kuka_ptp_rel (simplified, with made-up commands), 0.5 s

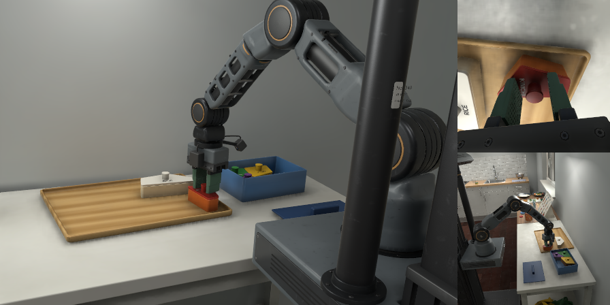R joints -14 50 87 0 43 -97, 560 129 60, -1 0 -100, -93 -37 1, 36. Torso joints 531. Base. Camera -546 606 493, 87 -42 -28, -42 -91 7

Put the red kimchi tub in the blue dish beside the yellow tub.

PTP_REL {A1 -0.10, A2 0.39, A3 -0.24, A4 -0.09, A5 -0.27, A6 0.18}
GRIP(22.9)
